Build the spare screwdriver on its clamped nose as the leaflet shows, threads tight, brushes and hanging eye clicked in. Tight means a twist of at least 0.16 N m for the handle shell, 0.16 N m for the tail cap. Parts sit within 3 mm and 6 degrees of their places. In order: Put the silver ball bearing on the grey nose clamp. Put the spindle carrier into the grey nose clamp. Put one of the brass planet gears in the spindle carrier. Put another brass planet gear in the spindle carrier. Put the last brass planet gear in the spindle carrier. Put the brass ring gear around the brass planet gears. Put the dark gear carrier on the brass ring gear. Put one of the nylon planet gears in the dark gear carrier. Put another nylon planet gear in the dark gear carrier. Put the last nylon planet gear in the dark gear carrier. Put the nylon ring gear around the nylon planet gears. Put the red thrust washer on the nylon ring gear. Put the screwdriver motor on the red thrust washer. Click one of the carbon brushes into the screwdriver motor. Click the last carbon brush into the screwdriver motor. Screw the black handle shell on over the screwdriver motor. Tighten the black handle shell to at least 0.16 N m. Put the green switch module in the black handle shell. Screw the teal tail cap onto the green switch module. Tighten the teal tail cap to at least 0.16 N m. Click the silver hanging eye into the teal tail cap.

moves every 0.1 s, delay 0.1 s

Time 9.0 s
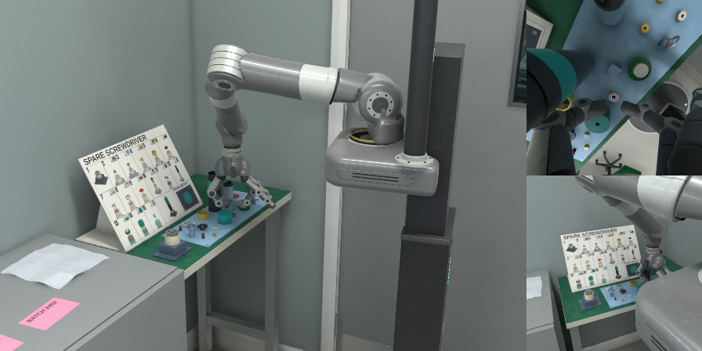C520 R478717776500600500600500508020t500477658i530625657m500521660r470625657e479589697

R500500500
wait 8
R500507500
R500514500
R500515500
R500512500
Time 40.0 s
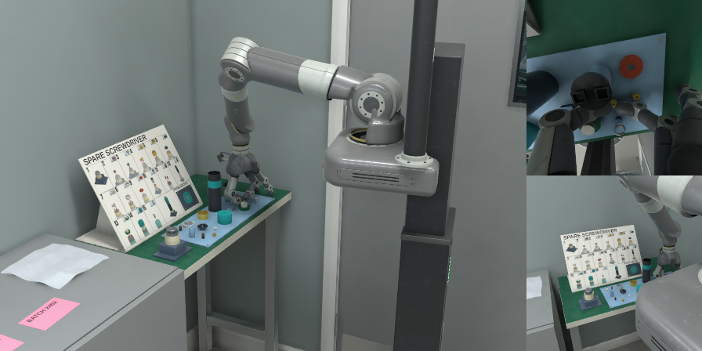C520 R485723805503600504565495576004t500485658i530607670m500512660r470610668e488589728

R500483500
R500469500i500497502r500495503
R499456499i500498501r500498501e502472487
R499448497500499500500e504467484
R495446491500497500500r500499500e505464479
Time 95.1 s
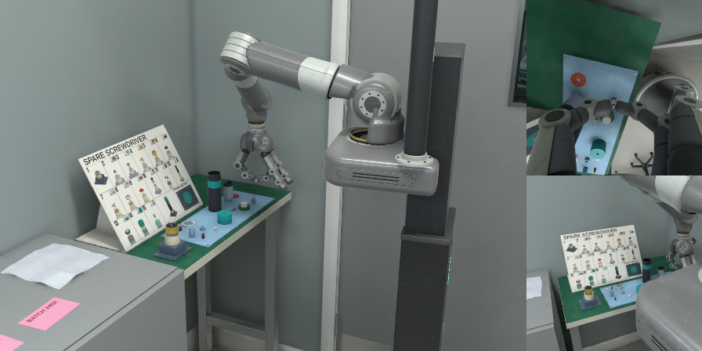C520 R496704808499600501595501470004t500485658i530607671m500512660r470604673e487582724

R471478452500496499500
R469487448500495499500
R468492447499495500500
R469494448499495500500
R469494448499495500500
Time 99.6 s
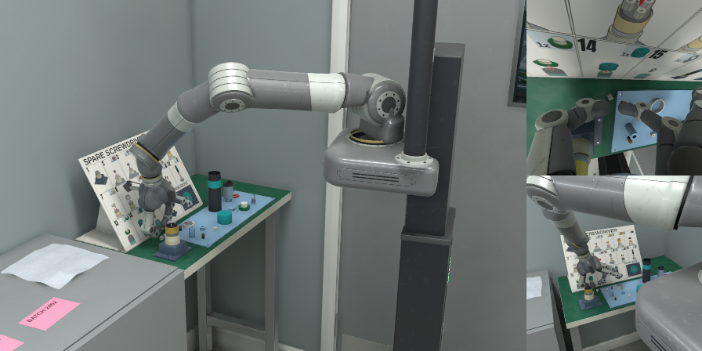C520 R425718733505596526542474587012t500481657i530624657m500516660r470625657e482594662

hold
hold
hold
hold
R500500500
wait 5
R500504500e500505498
R500509500e499509499
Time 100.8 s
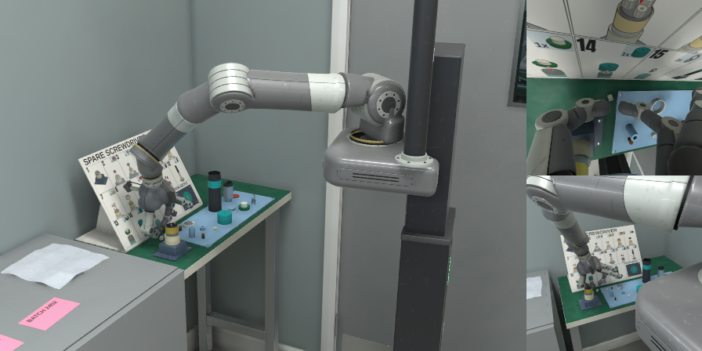C520 R425718733505596526542474587012t500481657i530624657m500516660r470625657e482594662

R500511499
R500510500t500504500m500496500
R501509500t500505500
R500506500m500496500
R500503500t500504500m500495500
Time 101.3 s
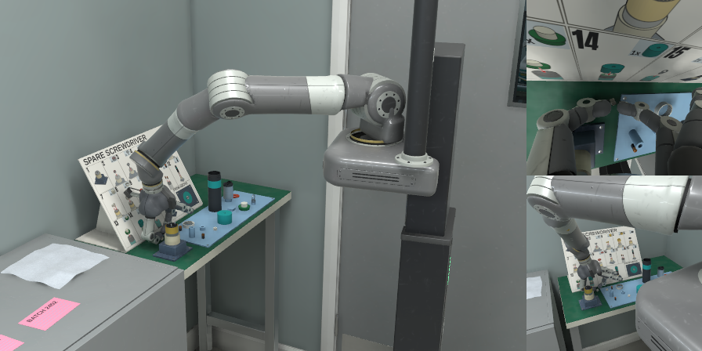C520 R425723733505596526542474587007t500484657i530624657m500514660r470625657e481598662

hold
Rt500503500m500495500
R500500500t500500499i500499501m500498499
Rt500502498i500494505m500496497r500496503
Ri500493506r500493506
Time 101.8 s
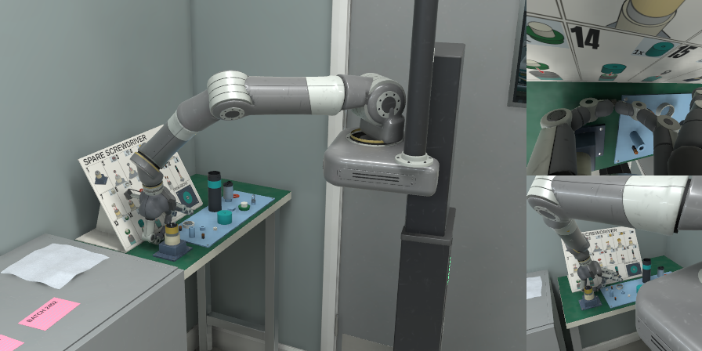C520 R425724733505596527542474587001t500486658i530624657m500511661r470625657e481599662

Rt500504498i500492506m500494497r500493506
R500499500i500492506r500492506
R500497500i500492506r500492506
R500492500i500492505r500492506
R500485500i500492505r500492505
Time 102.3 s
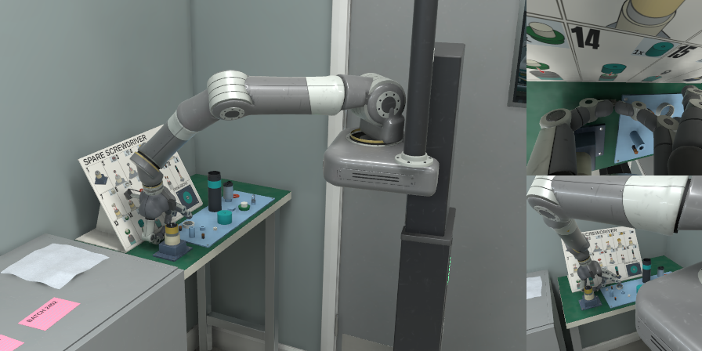C520 R425724733505596526542474587001t500486658i530613666m500511660r470614666e481598662

R500473501i500492505r500492505
R501463501i500492505
R504457499500497500500i500492505r500494503
R511459499500493499500
R525472499500484499500r500495502
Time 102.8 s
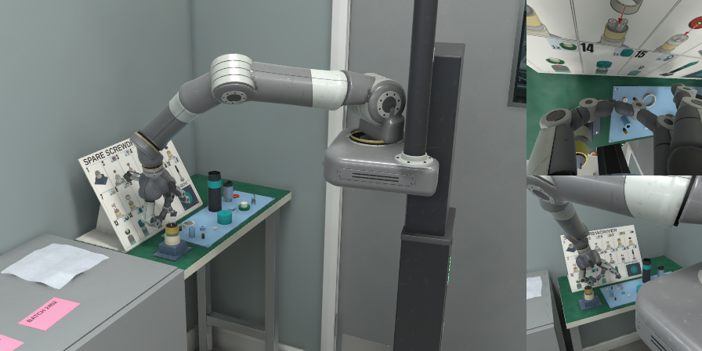C520 R426708733504596527541474588001t500486658i530601674m500511660r470604672e484586660

R538488499500476499500i500499500r500495502
R544502498500472500500r500495502
R544511498500472500500
R538513498500476499500i500498501
R532512499500479499500e507475540
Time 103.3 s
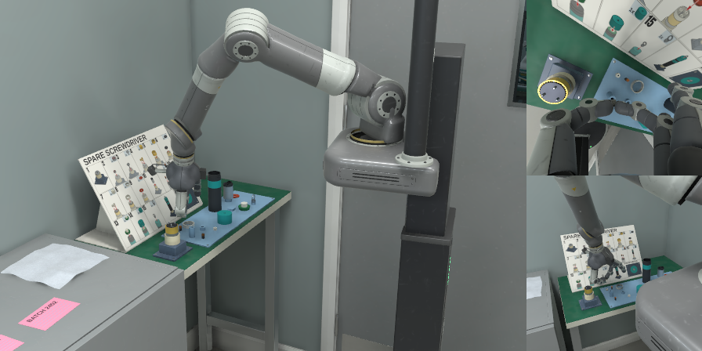C520 R445703732493596526500474597001t500486658i530598675m500511660r470596675e492561665

R529513499499481500500e506479548
R526514500499484500500e505485554
R523516501500486499500e505492557
R519518500500488500500e503500554
R514521499499491500500e500508545
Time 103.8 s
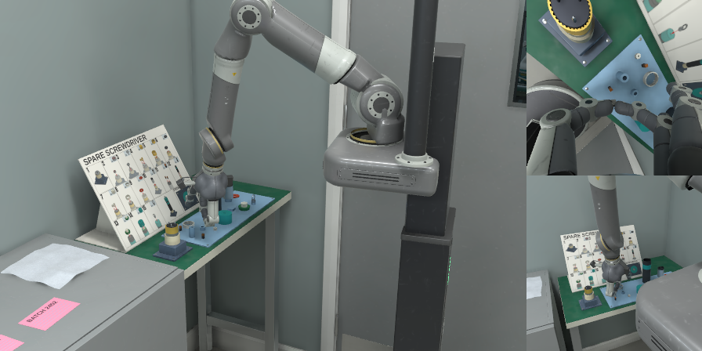C520 R460710731485596522467474590001t500486658i530596676m500511660r470595676e495551692

R508522498499494500500
R505520499
R502514500
R500507500
R500503501
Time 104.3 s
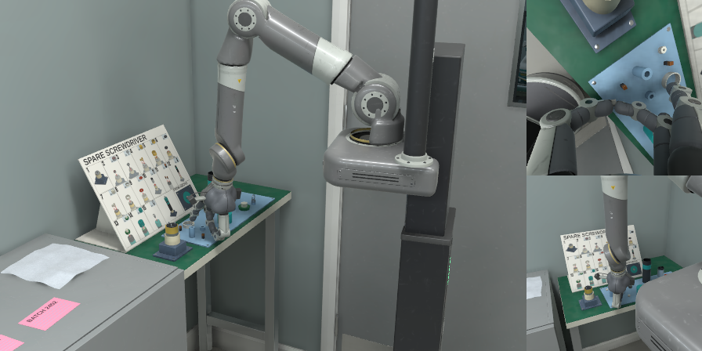C520 R465721731483596521458474587001t500486658i530596676m500511660r470595676e493557707

hold
R500500500500499500500
hold
hold
hold
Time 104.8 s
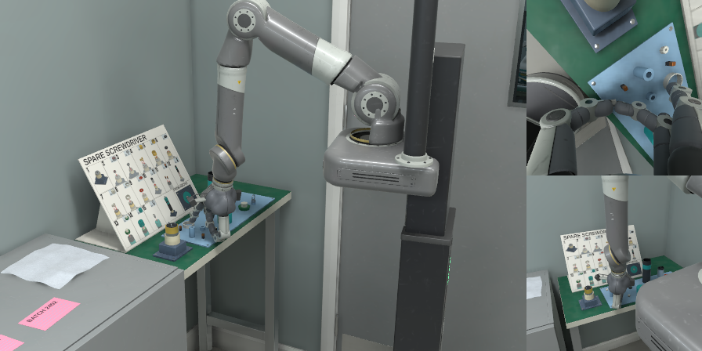C520 R465722731483596520457474587001t500486658i530596676m500511660r470595676e493558707

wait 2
R500502500
R500504500t500503498i500499500m500496498
R500504500t500501499i500499500m500499499
Rt500499500i500501500m500501500
Rt500497500i500501500m500502500
Rt500496500m500504500
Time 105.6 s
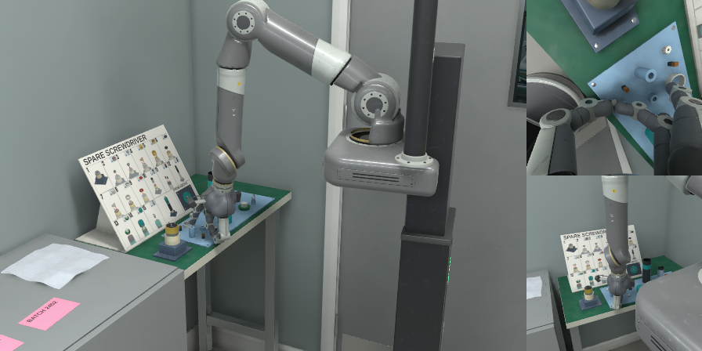C520 R465723731483596520457474587002t500486658i530595676m500511660r470595676e492559708

Rt500495500i500513493m500506500r500513493
Ri500517490r500517491
Rt500498500i500516490r500517490
Ri500514490m500501500r500515490
Ri500513490r500513490
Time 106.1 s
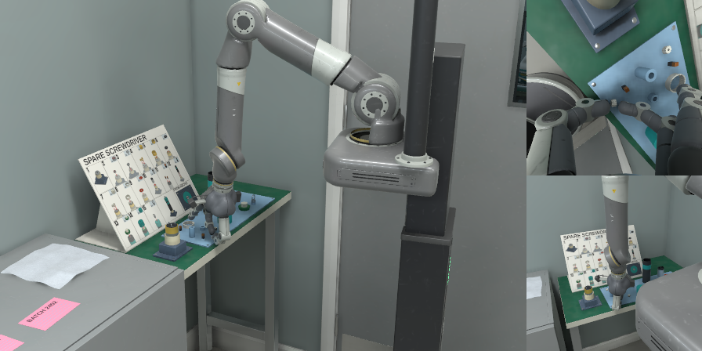C520 R465723731483596520457474587013t500481658i530611668m500517660r470611668e492559708

Ri500510492
Rr500505496
hold
Ri500501499r500501499
hold
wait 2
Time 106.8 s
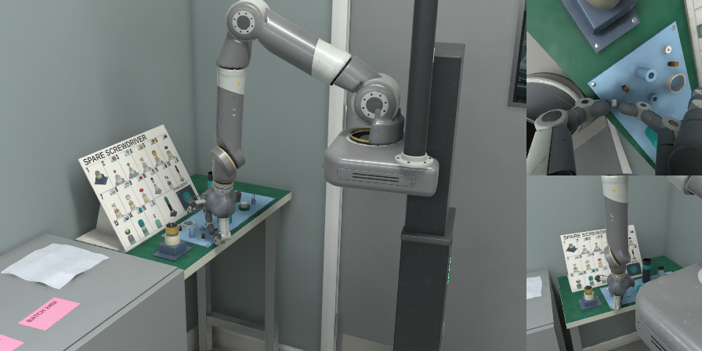C520 R465723731483596520457474587013t500481658i530624657m500517660r470624658e492559708

R500493500499503501500
R500487500498508502500
R500488500495517504500
R501493500493526506500
R501495501493532509500
R501496500493535511500
